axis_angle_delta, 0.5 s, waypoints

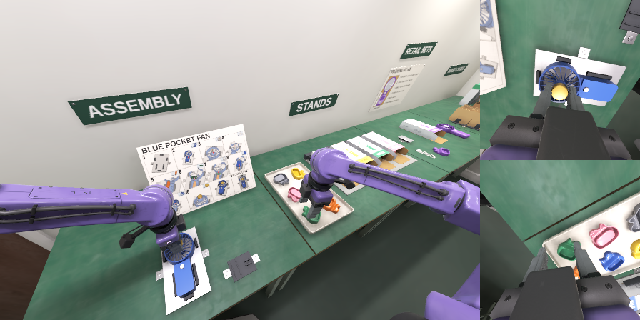R 420 -301 102, 0 0 -100, 100 -3 0, 53. L 381 151 70, 0 0 -100, -96 -27 0, 32. Base. Camera 134 -13 596, 76 -12 -64, -15 -99 0

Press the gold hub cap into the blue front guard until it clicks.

right position: 0.0 0.0 0.0
left position: 0.0 0.0 -1.2; gripper: 0.0
base: 0.0 0.0 0.0
